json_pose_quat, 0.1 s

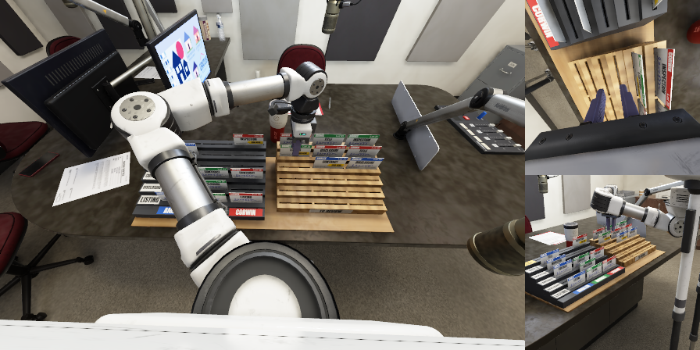R 686 -97 215, 0 0 -100, 100 0 0, 26. Base. Head 2 52. Camera 245 2 634, 61 2 -79, 3 -100 0
{"arm": {"position": [0.686, -0.097, 0.215], "rotation": [0.002, -0.707, -0.707, -0.001], "gripper": 0.026}, "base": [0.000, 0.000, 0.000], "head": [0.030, 0.914]}

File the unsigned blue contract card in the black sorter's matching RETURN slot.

{"arm": {"position": [0.691, -0.153, 0.215], "rotation": [0.000, -0.708, -0.707, 0.000]}}
